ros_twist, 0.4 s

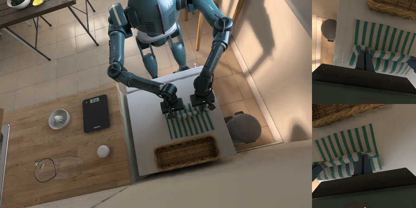R 627 -117 86, 30 -4 -95, -14 -99 0, 3. L 645 36 83, 29 -3 -96, -14 -99 -1, 3. Base. Camera 836 -147 931, -35 -5 -94, 31 94 -16

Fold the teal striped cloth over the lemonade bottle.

right_twist: {linear: {x: -0.011, y: 0.001, z: -0.114}, angular: {x: 0.01, y: 0.17, z: 0.00}}
right_gripper: {position: 0.006}
left_twist: {linear: {x: -0.003, y: 0.002, z: -0.111}, angular: {x: 0.02, y: 0.18, z: 0.00}}
left_gripper: {position: 0.005}
cmd_vel: {linear: {x: 0.000, y: 0.000}, angular: {z: 0.000}}
